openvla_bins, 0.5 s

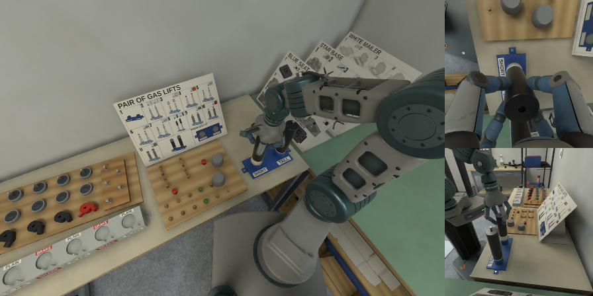R 149 -18 730, -2 44 90, 35 -84 42, 44, tips 0 -31 157, 31 0 157, 0 32 157, -31 0 157. Base. Head 1 57. Camera 789, 0 -55 -84

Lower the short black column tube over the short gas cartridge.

128 139 144 128 128 128 47 128 128 128 128 128 127 128 128 128 128 128 127 128 128 128 128 128
